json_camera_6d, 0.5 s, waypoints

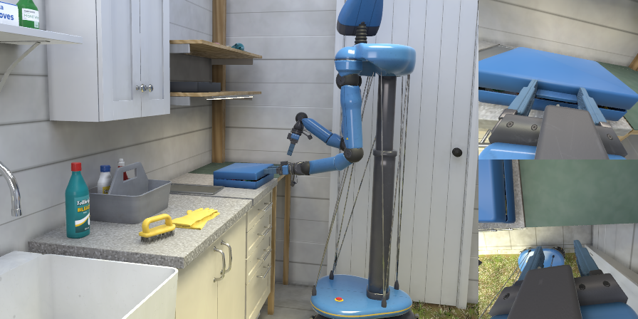R 311 -41 3204, -31 94 17, 13 -13 98, 60. L 162 60 2910, -94 5 33, 32 -13 94, 80. Base. Camera 538, 1 -99 -14
{"right": {"position": [0.311, -0.041, 3.204], "rotation": [-0.944, -0.321, 0.078, 0.127, -0.133, 0.983], "gripper": 0.060}, "left": {"position": [0.162, 0.060, 2.910], "rotation": [-0.093, -0.990, -0.102, 0.323, -0.127, 0.938], "gripper": 0.080}, "base": [0.000, 0.000, 0.000]}

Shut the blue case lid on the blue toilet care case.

{"right": {"position": [0.312, -0.042, 3.203], "rotation": [-0.944, -0.322, 0.078, 0.127, -0.133, 0.983], "gripper": 0.060}, "left": {"position": [0.163, 0.067, 2.909], "rotation": [-0.098, -0.990, -0.097, 0.317, -0.124, 0.940], "gripper": 0.077}, "base": [0.000, 0.000, 0.000]}
